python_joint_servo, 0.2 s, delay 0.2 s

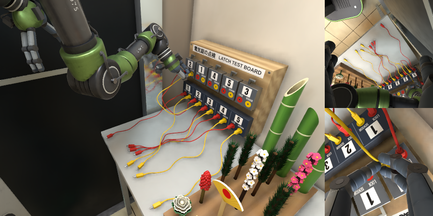R joints 25 7 94 -40 -97 -19, 500 -554 1023, 42 -62 -66, 90 17 40, 0, tips 0 -5 144, 12 7 147, -12 8 146. L joints -60 -2 140 -25 -94 -144, 309 -91 1183, 8 -21 -97, 96 -26 14, 126, tips 0 75 145, 12 -74 147, -12 -74 147. Torso joints 797. Base. Camera -282 -404 1370, 83 -4 -56, -5 -100 0
right.servo_j([0.438, 0.129, 1.635, -0.702, -1.700, -0.327])
right.gripper.move(0.000)
right.move_thumb(0.000, -0.005, 0.144)
right.move_index(0.012, 0.007, 0.147)
right.move_middle(-0.012, 0.008, 0.146)
left.servo_j([-1.045, -0.033, 2.439, -0.431, -1.638, -2.514])
left.gripper.move(0.126)
left.move_thumb(0.000, 0.075, 0.145)
left.move_index(0.012, -0.074, 0.147)
left.move_middle(-0.012, -0.074, 0.147)
torso.move(0.797)
base.move(0.000, 0.000, 0.000)

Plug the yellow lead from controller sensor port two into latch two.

right.servo_j([0.450, 0.144, 1.611, -0.699, -1.690, -0.332])
right.move_thumb(0.000, -0.003, 0.144)
right.move_index(0.012, 0.004, 0.145)
right.move_middle(-0.012, 0.005, 0.145)
left.servo_j([-1.043, -0.030, 2.435, -0.430, -1.638, -2.515])
